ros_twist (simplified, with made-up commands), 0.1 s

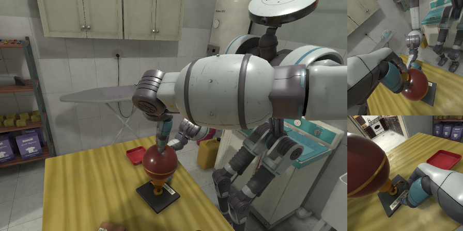R 579 132 34, 19 74 -65, 86 -45 -26, 13, tips 22 35 154, 23 82 154, 9 54 93. L 612 186 251, 0 1 -100, 37 93 1, 27, tips 21 -33 153, 31 -81 154, 5 -80 154. Camera 778 709 639, -31 -83 -45, -95 31 9

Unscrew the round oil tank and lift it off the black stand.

right_twist: {linear: {x: 0.000, y: 0.000, z: 0.000}, angular: {x: 0.00, y: 0.00, z: 0.00}}
right_gripper: {position: 0.027}
right_thumb: {thumb_x: 0.000, thumb_y: 0.000, thumb_z: 0.000}
right_index: {index_x: 0.000, index_y: 0.000, index_z: 0.000}
right_middle: {middle_x: 0.000, middle_y: 0.000, middle_z: 0.000}
left_twist: {linear: {x: 0.002, y: -0.012, z: 0.001}, angular: {x: -0.05, y: 0.03, z: 1.58}}
left_gripper: {position: 0.012}
left_thumb: {thumb_x: 0.000, thumb_y: 0.000, thumb_z: 0.000}
left_index: {index_x: 0.000, index_y: 0.000, index_z: 0.000}
left_middle: {middle_x: 0.000, middle_y: 0.000, middle_z: 0.000}
